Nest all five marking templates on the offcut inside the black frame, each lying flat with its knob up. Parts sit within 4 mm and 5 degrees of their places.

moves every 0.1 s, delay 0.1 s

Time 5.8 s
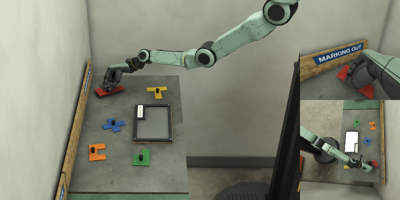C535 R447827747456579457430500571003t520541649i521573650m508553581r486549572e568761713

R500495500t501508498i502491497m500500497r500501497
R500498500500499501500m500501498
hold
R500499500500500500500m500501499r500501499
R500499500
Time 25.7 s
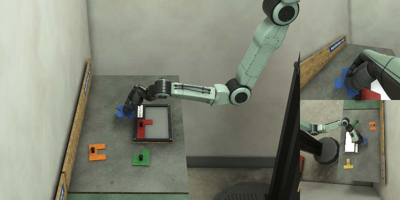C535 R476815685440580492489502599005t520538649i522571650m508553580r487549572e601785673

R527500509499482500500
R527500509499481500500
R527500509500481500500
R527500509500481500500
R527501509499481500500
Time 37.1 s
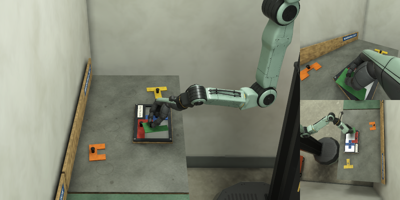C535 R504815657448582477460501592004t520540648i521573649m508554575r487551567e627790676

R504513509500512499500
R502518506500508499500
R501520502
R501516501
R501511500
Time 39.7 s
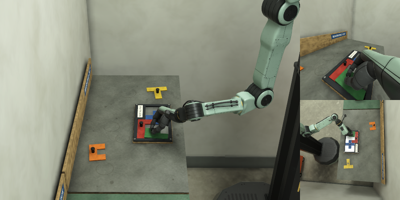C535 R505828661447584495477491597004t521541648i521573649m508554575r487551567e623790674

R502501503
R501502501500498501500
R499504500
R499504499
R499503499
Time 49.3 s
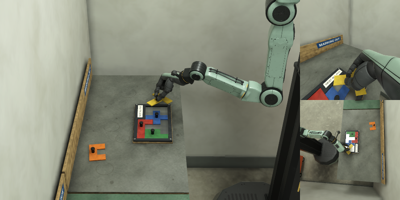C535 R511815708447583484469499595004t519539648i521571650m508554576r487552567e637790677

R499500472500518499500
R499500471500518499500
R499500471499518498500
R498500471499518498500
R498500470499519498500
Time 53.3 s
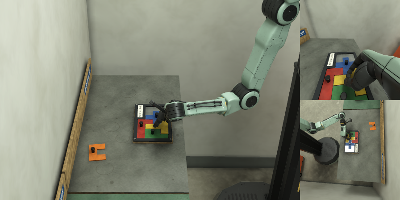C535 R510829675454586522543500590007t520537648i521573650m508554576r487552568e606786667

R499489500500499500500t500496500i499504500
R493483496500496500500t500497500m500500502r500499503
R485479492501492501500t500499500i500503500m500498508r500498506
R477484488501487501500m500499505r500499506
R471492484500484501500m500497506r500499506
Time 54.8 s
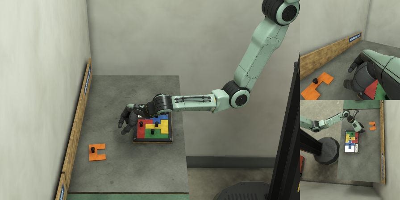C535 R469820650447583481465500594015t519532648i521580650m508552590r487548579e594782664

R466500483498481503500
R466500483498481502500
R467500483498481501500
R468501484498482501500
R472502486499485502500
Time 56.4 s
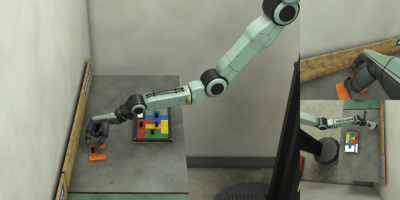C535 R439826633463579451420500560015t519532648i521580650m508552590r487548579e569768664

R501505500
R501509500
R500511500
R500510500t500501500i500498500
R500508500t500504500i500495500
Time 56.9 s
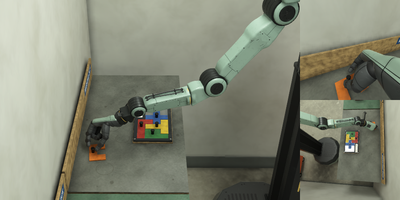C535 R439830633463579451420500560015t519532648i521580650m508552590r487548579e569768664

R500506500i500495500
R500503500t500504500i500495500
Rt500503500i501495500
Rt500503500i501495500
Rt500503500i501495500
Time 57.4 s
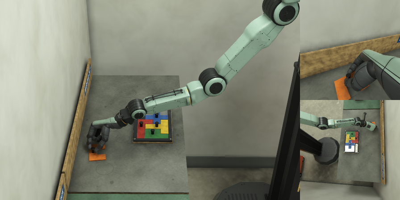C535 R439832633463579451420500560006t520537648i521573650m508552590r487548579e568767664

Rt499500500i500498499
Rt500504499i500495498m500500498r500500499
Rt501508498i501492497m500499496r500500496
Rt501510497i501490497
R500498500m500500496r500500496
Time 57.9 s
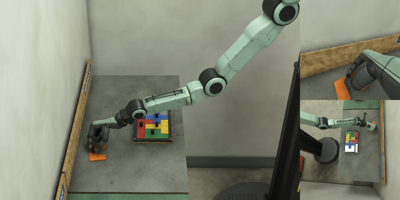C535 R439832633463579451420500560004t519538648i521570650m508552587r487548577e568767664

R500495500t501510497m500500496r500500497
R500490500m500500496r500500497
R500487500m500500496r500501497
R500486500
R500488500t502509498i502490497m500500496r500501497
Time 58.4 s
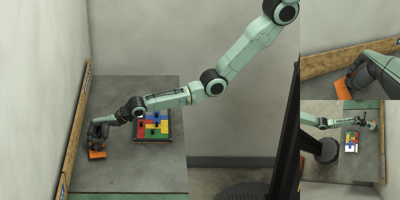C535 R439828633463579451420500560003t519539648i521570650m508552581r487549572e569768664

R500492500
R500495500m500501497r500501497
hold
hold
Ri501491497m500501498r500501499
hold
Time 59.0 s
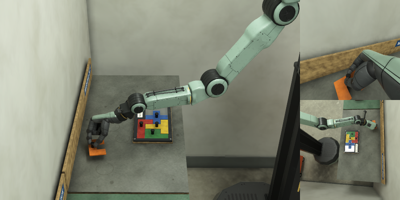C535 R439825633463579451420500560004t519538648i522570650m508553577r487551568e570768664

R500498501
R501493501
R503487502500501500500
R508482507500505500500
R514480514500510500500
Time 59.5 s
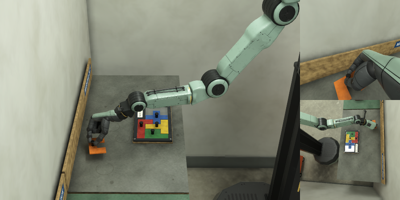C535 R439823633463579451420500560005t519538648i522570650m508554575r487551567e571769665

R520484520500514500500
R525491524500516500500
R527497526500518499500
R527500526500519499500
R527500526500519499500
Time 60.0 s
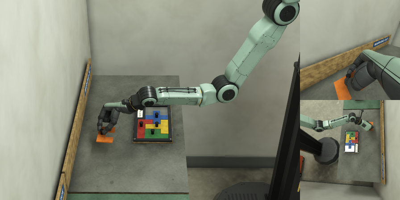C535 R451815645452579462439501579005t519538648i522570650m508554575r487551567e583777666

R527501527501519499500
R527501528501519499500
R527500527500519500500
R527500526500519500500
R527501527500520499500t503510497
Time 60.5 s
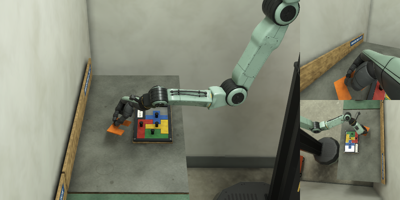C535 R465815661442579481470501595005t519538648i522570650m508554575r487551567e593782667

R526500527500520499500
R526501527500519499500
R526501527500519499500
R526500527500519499500
R526500527501520499500
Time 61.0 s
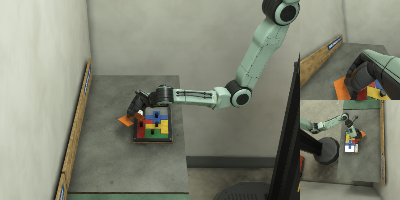C535 R480815677440580502506502600004t520538648i522570650m508554575r487551567e598784668

R526501527500520499500
R526501527500519499500
R526500528500519499500
R525500528500520499500
R525500527500520499500
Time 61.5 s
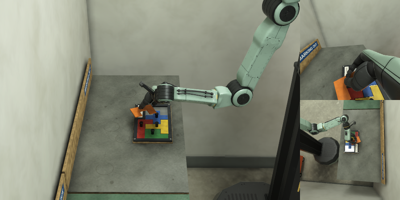C535 R494815693445580523541502591004t520538648i522570650m508554575r487551567e599785670

R524501526500519499500
R523503525500517499500
R520507523500515499500
R516513519500513499500
R510517512500509499500
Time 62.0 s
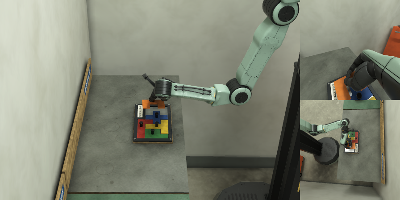C535 R507817707456581539568502573004t520538648i522570650m508554575r487551567e598785673

R504519504500504500500
R501516501
R501512500
R501506500
R500503500
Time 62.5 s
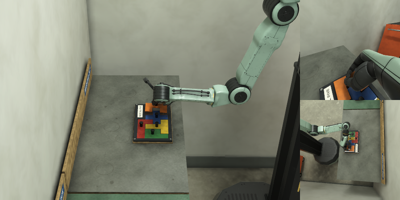C535 R510826711459581543574502567004t520538648i522570650m508554575r487551567e598785674

hold
hold
hold
R500500500501498498500
R500502499502496496500
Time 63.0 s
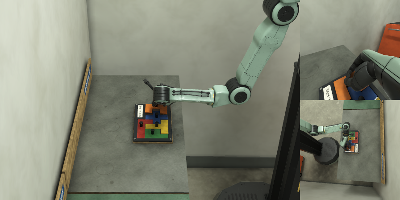C535 R510826711460581542574502567004t520538648i522570650m508554575r487551567e598785674

R500504499
R500505500
R500504500
R501503500
R501503500
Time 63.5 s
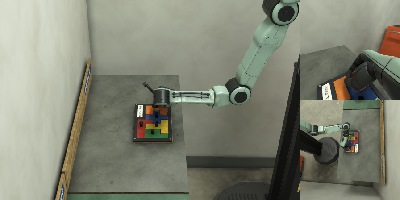C535 R510829710461582542572498570004t520538648i522570650m508554575r487551567e598785673

R500503500
hold
hold
R500500500
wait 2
Rt500505499i500496499
R500499500t499500500i500499500
Rt500499500i500501500
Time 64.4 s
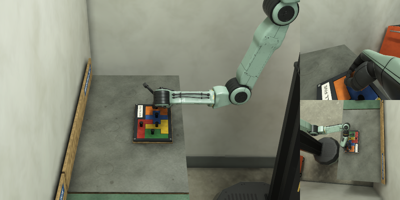C535 R510830710461582542572498570005t520538648i522570650m508554575r487551567e598785673

hold
R500499500t501499500i500501500
R500497500i500501500
R500494500t501496500i500504500
R501489501t500497500i500503500
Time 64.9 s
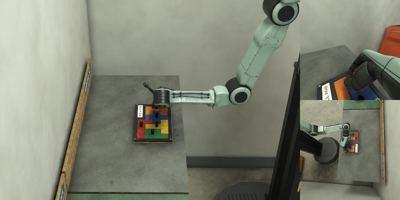C535 R510829710461582542572498570008t520536648i521573650m509554575r487551567e598785673

R502479503i499504500m500498503r500499504
R503470505t499500500i499503500m500499505r500499506
R505463511t499497500i499506500m500499509r500499506
R508460517501500500500t499493500i499508500m499500508r500499507
R511464523t500492500i499508500m499500504r500499506
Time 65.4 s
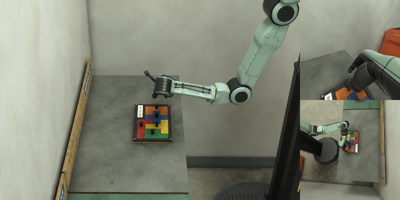C535 R512813714460582542572499570015t520532648i520580650m509552583r487550573e599785674

R513471527t500495500m500500503r500499505
R512479525m500500503
R510485521
R507491516m500500503
R505495510
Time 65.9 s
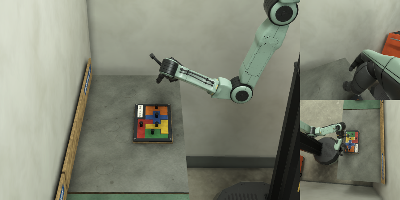C535 R518800727460582542571499570025t519525648i520587650m508552588r487549579e602786678

hold
R501500501
hold
hold
hold
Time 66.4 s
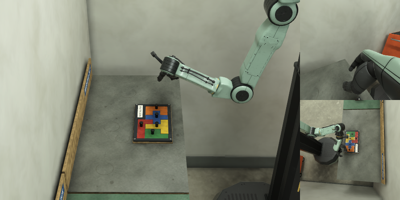C535 R519800729461581543572498570025t519525648i520587650m508552589r487549579e603786678

hold
hold
hold
hold
hold
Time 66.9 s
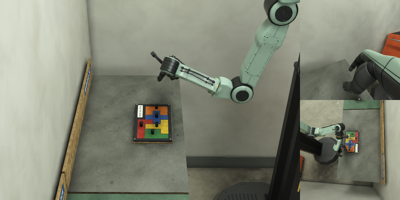C535 R519800729461581543572498570025t519525648i520587650m508552589r487549579e603786678

done
